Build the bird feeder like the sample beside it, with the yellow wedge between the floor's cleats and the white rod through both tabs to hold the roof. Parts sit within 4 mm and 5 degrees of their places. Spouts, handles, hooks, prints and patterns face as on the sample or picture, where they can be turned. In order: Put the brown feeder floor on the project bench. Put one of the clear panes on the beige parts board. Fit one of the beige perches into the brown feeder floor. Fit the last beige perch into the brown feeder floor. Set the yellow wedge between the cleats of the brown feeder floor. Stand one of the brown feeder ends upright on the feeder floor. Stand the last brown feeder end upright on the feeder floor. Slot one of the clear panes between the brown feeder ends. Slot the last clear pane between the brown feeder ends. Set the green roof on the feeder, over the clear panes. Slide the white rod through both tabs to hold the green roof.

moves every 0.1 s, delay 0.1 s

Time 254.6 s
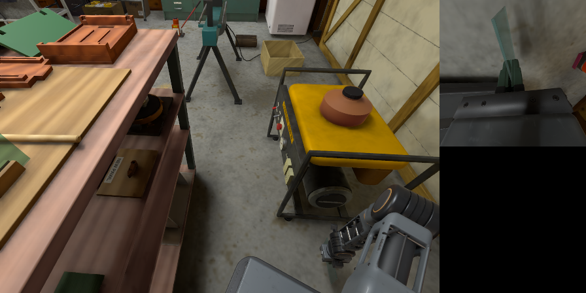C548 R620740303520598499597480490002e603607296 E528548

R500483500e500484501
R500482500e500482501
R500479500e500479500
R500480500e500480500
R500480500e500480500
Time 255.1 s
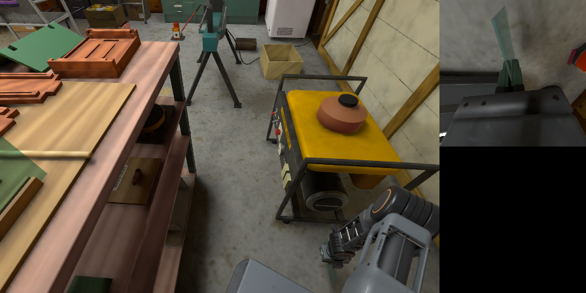C548 R620740303520598499597480490002e603608296 E528548

R500479500e500479500
R500479500e500479500
R500479500e500479500
R500479500e500480500
R500480500e500480500
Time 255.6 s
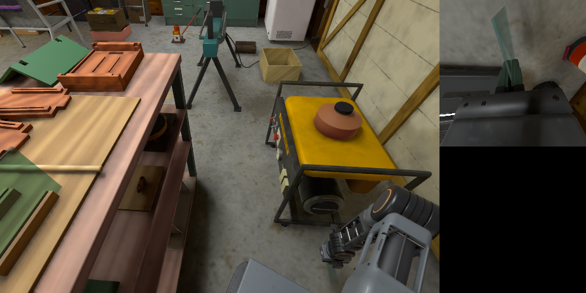C548 R620740303520598499597480490002e603608296 E528548

R500480500e500480500
R500480500e500480500
R500481500e500482500
R500483500e500483500
R500484500e500484500
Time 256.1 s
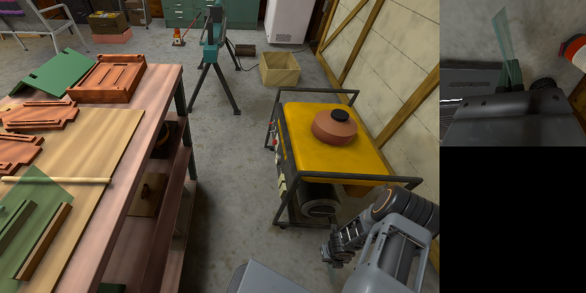C548 R620740303520598499597480490002e603608296 E528548

R500483500e500484500
R500483500e500484500
R500484500e500484500
R500484500e500484500
R500484500e500484500
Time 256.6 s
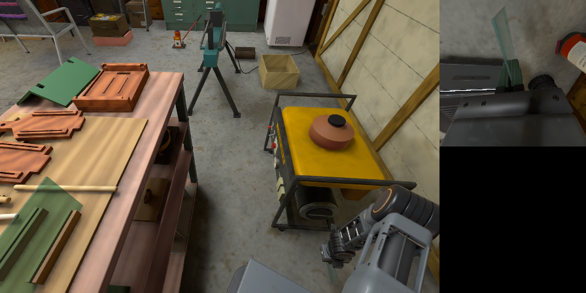C548 R620740303520598499597480490002e603607296 E528548

R500484500e500484500
R500484500e500484500
R500483500e500483500
R500483500e500483500
R500483500e500483500
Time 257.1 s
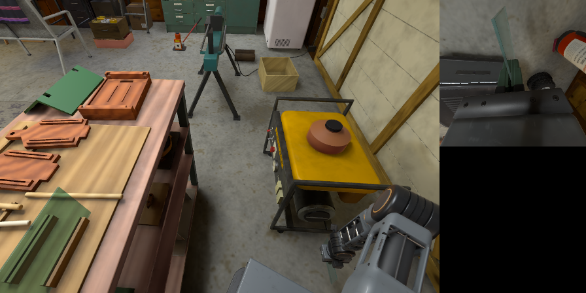C548 R620740303520598499597480490002e603608296 E528548

R500484500e500484501
R500480500e500480500
R500479500e500479500
R500479500e500479500
R500479500e500479500
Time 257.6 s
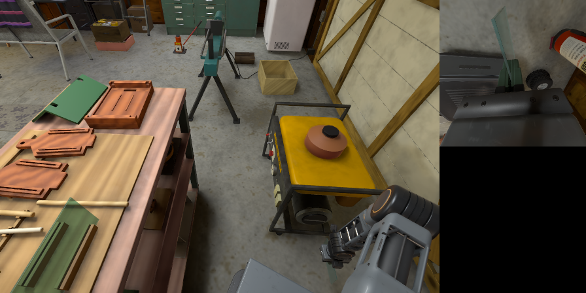C548 R620740303520598499597480490002e603608296 E528548

R500479500e500479500
R500479500e500479500
R500479500e500479500
R500479500e500480500
R500480500e500481500
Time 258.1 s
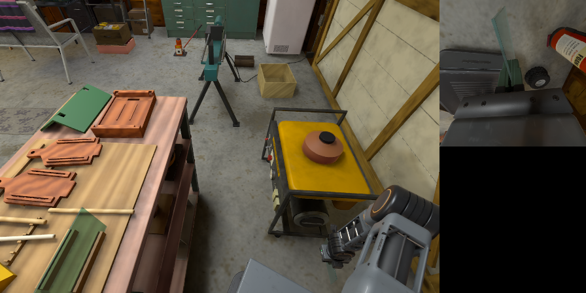C548 R620740303520598499597480490002e603608296 E528548

R500481500e500481500
R500484500e500484501
R500487500e500487501
R500490500e501490500
R500493500
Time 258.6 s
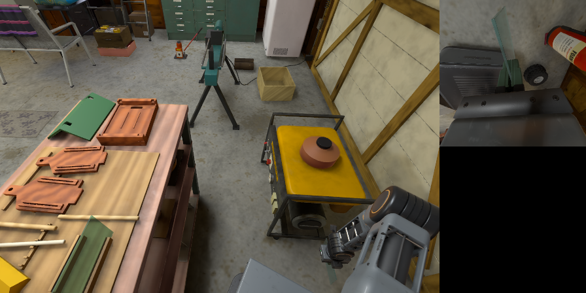C548 R620742303520598499597480490002e603609296 E528548

R500496500
hold
hold
hold
R500498500
R500494500e500494500
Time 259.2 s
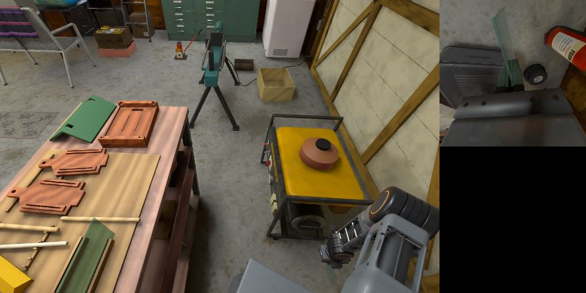C548 R620742303520598499597480490002e603610296 E528548

R500487500e500487500
R500480500e500480500
R500474500e500475500
R500471500e499472500
R500476500e500476500
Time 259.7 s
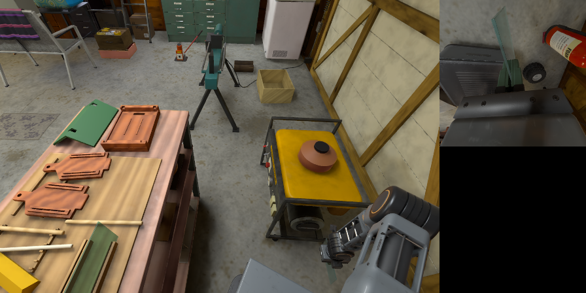C548 R620741303520598499597480490002e603609296 E528548

R500479500e500479500
R500479500e500480500
R500479500e500479500
R500480500e500480500
R500480500e500481500
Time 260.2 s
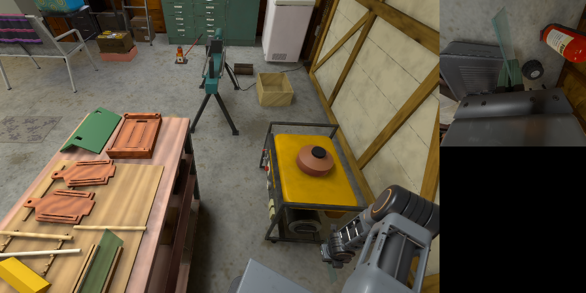C548 R620740303520598499597480490002e603608296 E528548

R500481500e500482500
R500482500e500482500
R500486500e500486501
R500492500
hold
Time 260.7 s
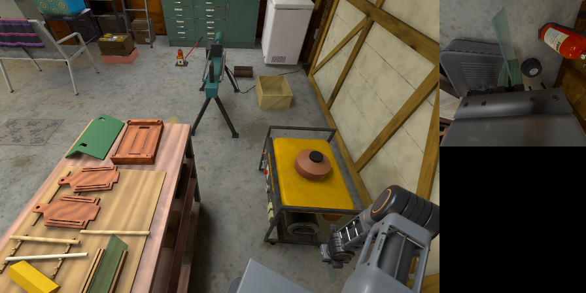C548 R620741303520598499597480490002e603609296 E528548

hold
hold
hold
R501493504500500498500
R502486510501500497500
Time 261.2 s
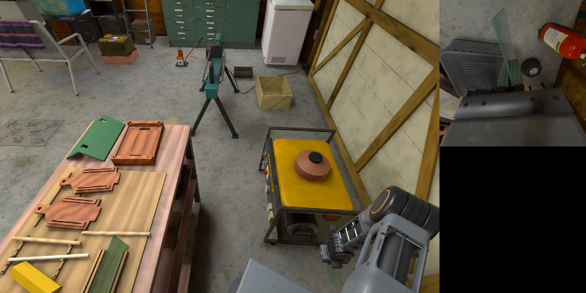C548 R620741303520598499597480490002e603609296 E528548

R503476518501500495500
R503469523501500493500
R500460528501500491500
R497454531502500490500
R492452530502501491500
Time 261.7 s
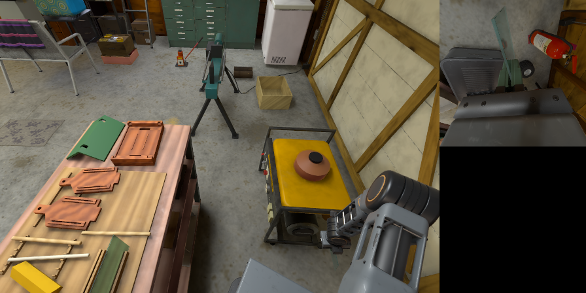C548 R621725315532595501594468489002e596598299 E528548

R488451529501501492500
R484452526501501493500
R480452523501501494500
R476453520501502495500
R472455519501502496500
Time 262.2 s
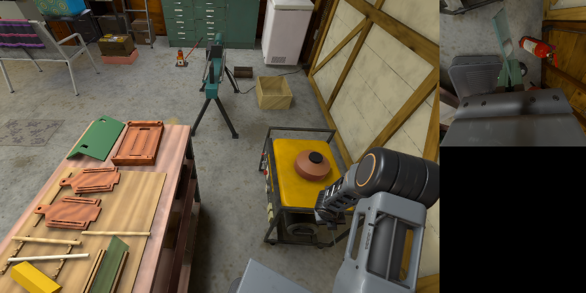C548 R612700329545590502589456486002e580578300 E528548

R467457516501502497500
R463458513501502498500
R460460510501502500500
R458462508500502501500
R456464506500501502500
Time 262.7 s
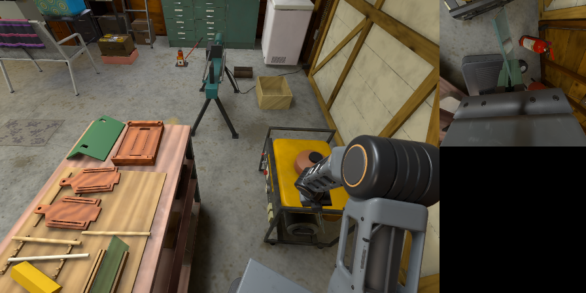C548 R593677335548588502587453482002e563563293 E528548

R454467503500501504500
R452469501500501505500
R450470500500501505500
R449472498500500506500
R449474496500500507500
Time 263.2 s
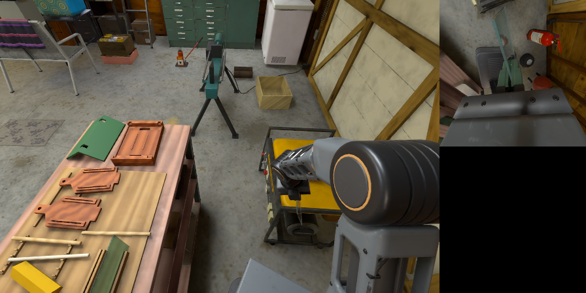C548 R568660336541591501589460481002e551552282 E528548

R449476495499499508500
R448477494499499508500
R448477492499499508500
R448477491499498508500
R447477490498498508500
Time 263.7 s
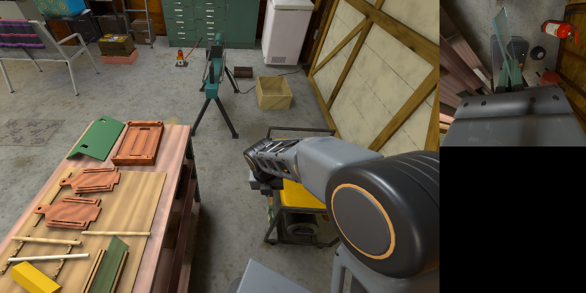C548 R540648332528596501595472483002e544546271 E528548

R447478489498498508500
R448478488498498508500
R448478486498497508500
R448478486498497508500
R448479485497497507500
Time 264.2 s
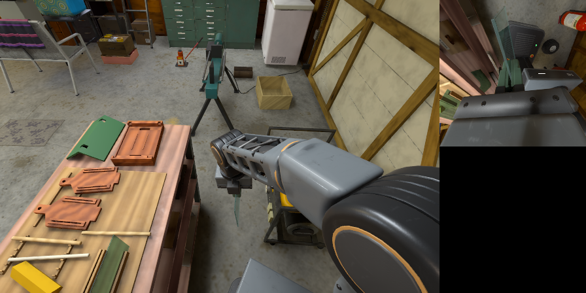C548 R512636325514599498598486489002e539543263 E528548

R449479484497498507500
R449479482498498506500
R449479481498498505500
R450479480498498505500
R450480480498498504500
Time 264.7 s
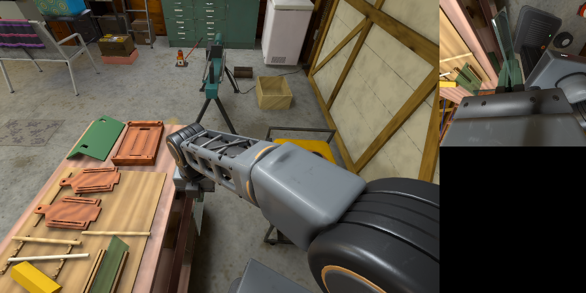C548 R485625315504600494600496494002e534543259 E528548

R450481479499499503500
R449483478499500502500
R450484478
R450486477
R450488475501501500500
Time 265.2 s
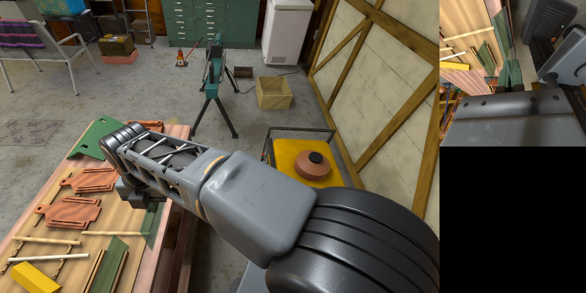C548 R459615304500600492600500495002e525546258 E528548

R451492473501502500500
R451496471501502500500
R452502470501502500500
R453508470
R456517472501501501500
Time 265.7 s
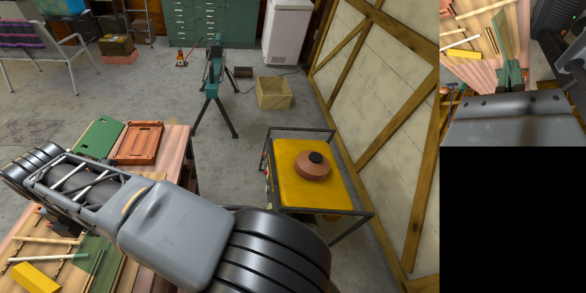C548 R433613289501600494600499493002e511553257 E528548

R461523476
R476518486
R491508495
hold
hold
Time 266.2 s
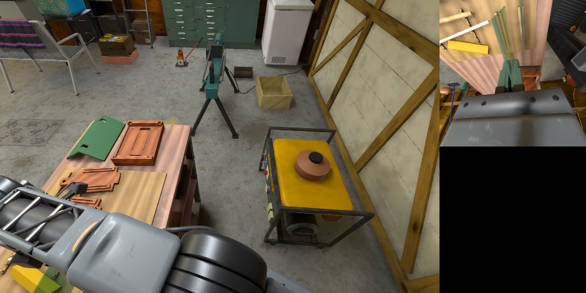C548 R419620280500600495600500492002e499562255 E528548

R488519498
R478539495
R477548497
R485543502
R493531504
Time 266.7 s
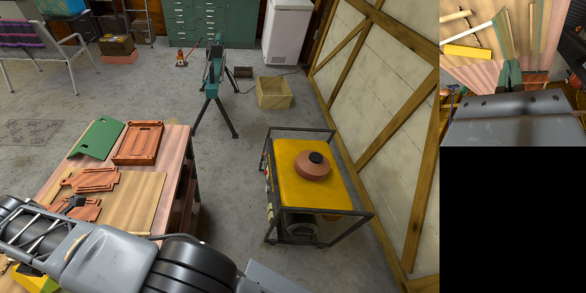C548 R412635279500600495600499492002e492570256 E528548

R496520504
R498509502
hold
R501500500
hold
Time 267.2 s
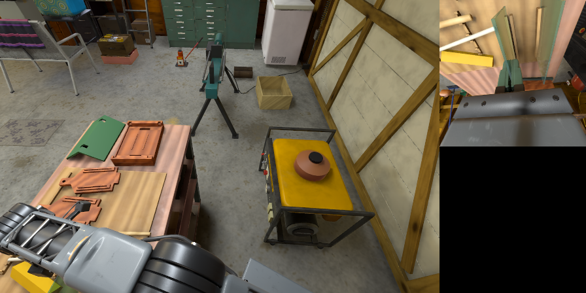C548 R410642281500600495600500492002e489575258 E528548

hold
R501501499
R502503499500499499500
R501504499
R500505500
R500505500
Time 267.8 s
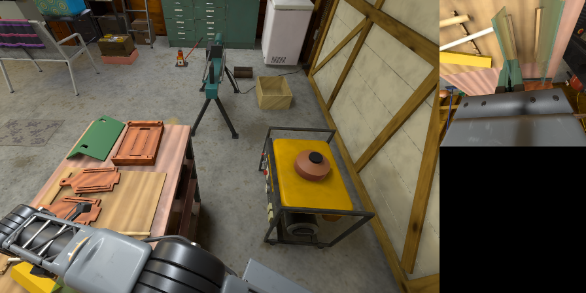C548 R411644280501600495600499493002e488575258 E528548

R501506500
R501505500
R500505500
R500505500501500500500
R500505499
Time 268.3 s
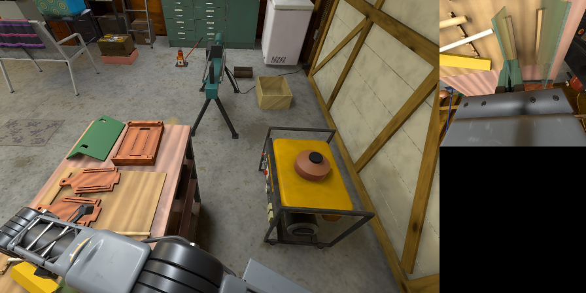C548 R411647280501600495600499493002e488576258 E528548

R500507499501500500500
R500499501499500500500
hold
hold
hold
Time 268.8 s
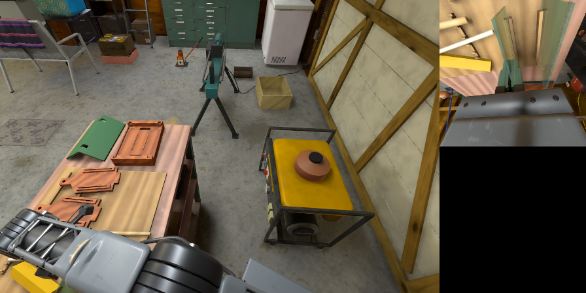C548 R411647280500600496600499493002e488576258 E528548

hold
hold
hold
R500499499
R499498499
R499499500
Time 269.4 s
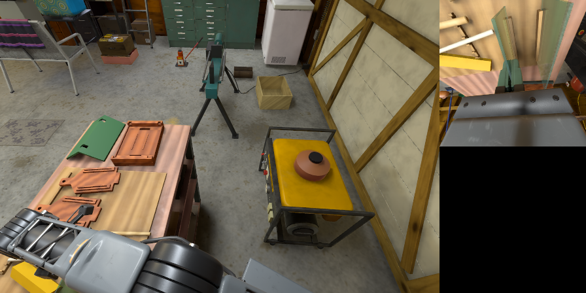C548 R410647280501600496600499493002e488576258 E528548

R500501500
R501504500
R501505499501500500500
R500500500500500500500
hold
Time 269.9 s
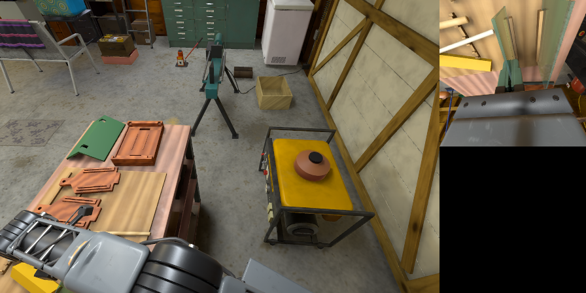C548 R410647280500600498600500493002e488576258 E528548

hold
hold
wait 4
R501500500
hold
hold
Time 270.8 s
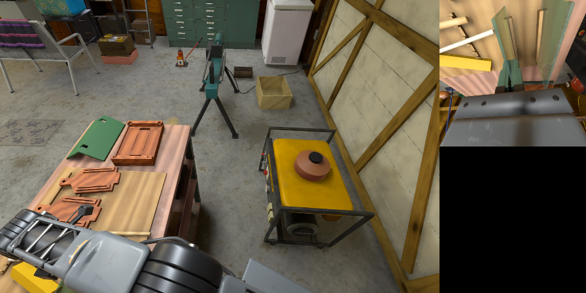C548 R410647280500600496600499493002e488576258 E528548

R500501499
R500503499
R500504499501500500500
R500504499502500500500
R500505499502500500500
R500505499502500500500
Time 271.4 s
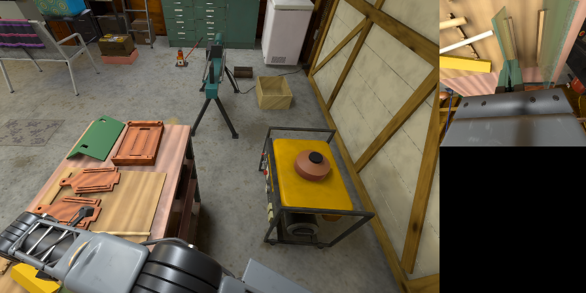C548 R410649280500600497600499493002e488576257 E528548

R500505499502500500500
R500505498502500500500
R501505499
R501506500
R500504500
